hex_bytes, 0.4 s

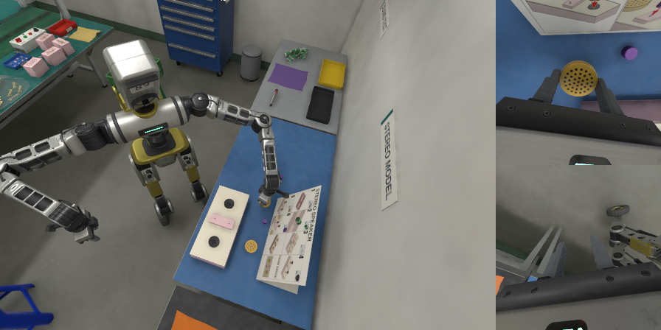R -539 978 260, 0 100 0, -46 0 89, 40. L 179 1098 479, 0 100 0, -54 0 -84, 59. Base. Camera 1932, 7 84 53, 100 -8 0

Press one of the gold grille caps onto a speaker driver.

800800800800800800A2A67596B4E27F87E96839A3800800800
